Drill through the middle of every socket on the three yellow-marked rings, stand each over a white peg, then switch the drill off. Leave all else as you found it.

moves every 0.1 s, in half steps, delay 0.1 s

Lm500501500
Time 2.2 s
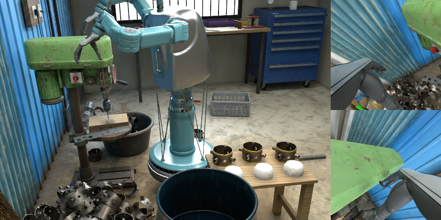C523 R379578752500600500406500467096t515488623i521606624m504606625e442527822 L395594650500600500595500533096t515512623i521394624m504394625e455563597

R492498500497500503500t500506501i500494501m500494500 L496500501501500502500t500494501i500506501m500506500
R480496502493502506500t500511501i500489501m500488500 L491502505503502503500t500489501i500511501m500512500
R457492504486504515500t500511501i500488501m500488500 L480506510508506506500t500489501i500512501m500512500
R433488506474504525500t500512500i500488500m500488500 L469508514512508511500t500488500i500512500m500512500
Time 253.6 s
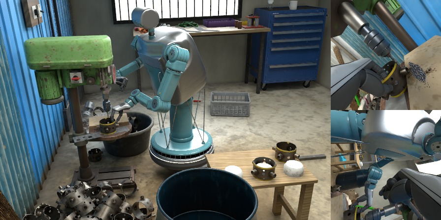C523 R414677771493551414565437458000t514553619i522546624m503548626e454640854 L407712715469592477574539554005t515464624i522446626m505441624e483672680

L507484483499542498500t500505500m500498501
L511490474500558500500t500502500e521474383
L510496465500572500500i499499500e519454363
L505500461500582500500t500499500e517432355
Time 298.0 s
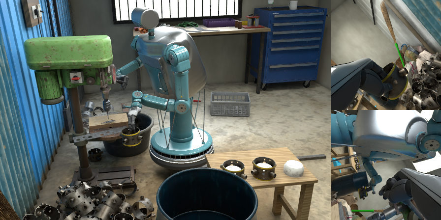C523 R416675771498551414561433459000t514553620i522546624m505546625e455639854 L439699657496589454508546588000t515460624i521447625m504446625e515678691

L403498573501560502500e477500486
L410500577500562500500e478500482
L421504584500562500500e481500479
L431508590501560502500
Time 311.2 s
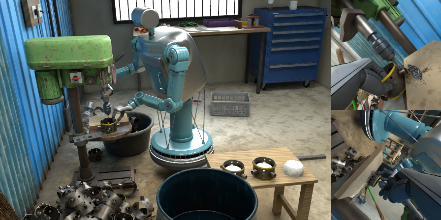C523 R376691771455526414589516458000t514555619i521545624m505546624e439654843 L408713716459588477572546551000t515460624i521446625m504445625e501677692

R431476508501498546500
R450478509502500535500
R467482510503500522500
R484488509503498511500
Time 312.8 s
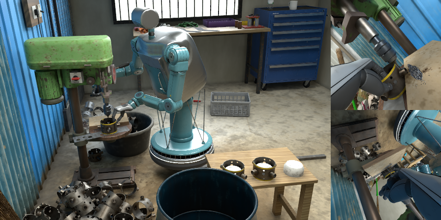C523 R360686771448507415576549457000t514555619i521545624m505546624e434657839 L408713716459588477572546551000t515460624i521446625m504445625e501677692

hold
R488490508
R488490508
R486490508503496503500
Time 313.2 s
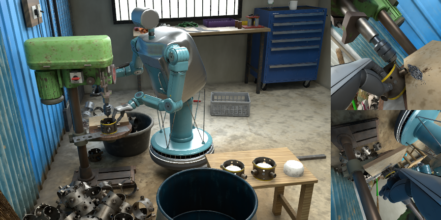C523 R359685772448506415576550457000t514555619i521545624m505546624e434657839 L408713716459588477572546551000t515460624i521446625m504445625e501677692

hold
hold
R488490508
R486490508
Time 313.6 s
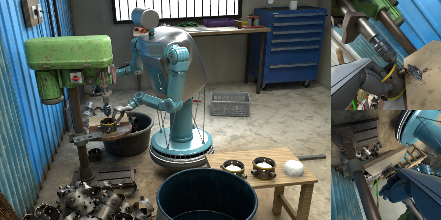C523 R359685772448506415575550457000t514555619i521545624m505546624e434657839 L408713716459588477572547551000t515460624i521446625m504445625e501677692

R486490508503496503500
hold
hold
R488490508
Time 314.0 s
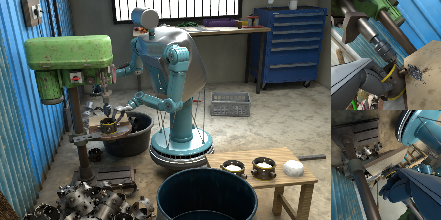C523 R359685772448506415575551457000t514555619i521545624m505546624e434657839 L408713716459588477572547551000t515460624i521446625m504445625e501677692

R488488508
R486488508501496504500
hold
hold
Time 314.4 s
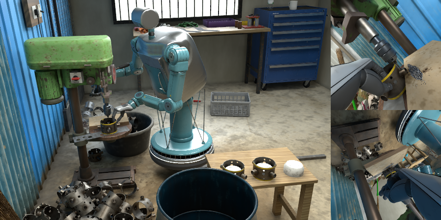C523 R358685772448505415574552457000t514555619i521545624m505546624e434657839 L408713716459588477572546551000t515460624i521446625m504445625e501677692

hold
R486490508
R486490508503496503500
hold
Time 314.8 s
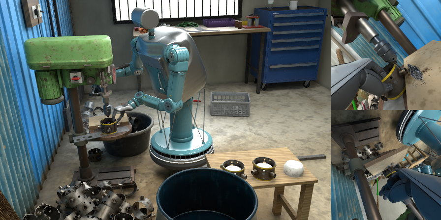C523 R358685772447504415574552457000t514555619i521545624m505546624e433657839 L408713716459588477572547551000t515460624i521446625m504445625e501677692

R488488508
hold
R486488508503496503500
hold
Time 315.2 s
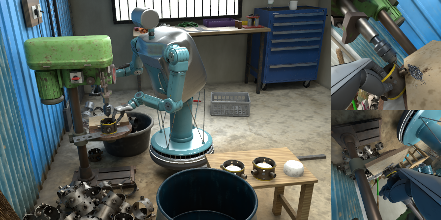C523 R358685772447504415573553457000t514555619i521545623m505546624e434657839 L408713716459588477572547551000t515460624i521446625m504445625e501677692

hold
hold
R490490507i496477486
R498494507504496501500
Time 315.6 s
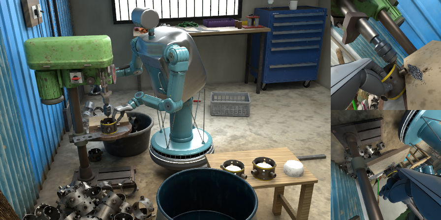C523 R356684772447503415572554457000t514555619i521544623m505546624e432657839 L408713716459588477572546551000t515460624i521446625m504445625e501677692

hold
hold
R500496508
hold
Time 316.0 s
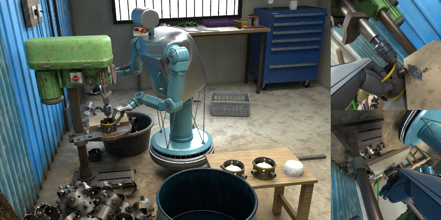C523 R356683772448503415572555458000t514555619i521544623m505546624e432657839 L408713716459588477572546551000t515460624i521446625m504445625e501677692

Lt502493498
hold
hold
R525508507501498481500t505521486i496479487m501489493 Lt502490497i499509497m501506497
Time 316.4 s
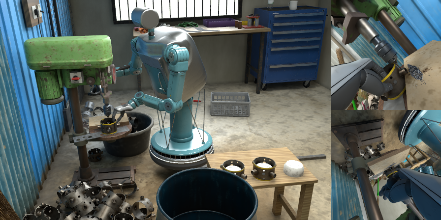C523 R356683772448504415572555458000t514555619i521544623m505546624e432657839 L408713716459588477572546551000t515460624i521446625m504445625e501677692

R552520507501498462500t504516491i497482490m501491495 Lt502487495i499511496m501507496
R588526507500498439500t504512494i497485493m501493496
R613524508502498422500t504509495i498488494m501494496 Lm500507497
R633508506500496410500t504507497m501494497
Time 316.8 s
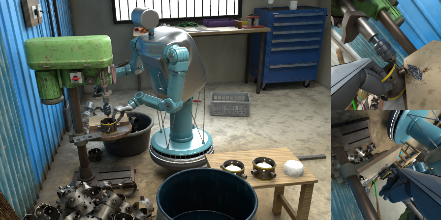C523 R363687771449512415581541458000t513555619i521544623m503545624e436655841 L408713716459588477572546551000t515460624i521446625m505446625e501677692

R642488507500496404500t502506497i497486493m500495497e552468534 L500504500t502490497i499508497m500505498
R640462506500496404500t504505498i498488494 Lt501497499i500503499m500502499
R630442507501496406500i498489495 L501504502499500498500t500501500i500499500m500499500e490498495
R606434506499496415500t503504498m500496497 Lt500501500i500499500m500499500e486498489
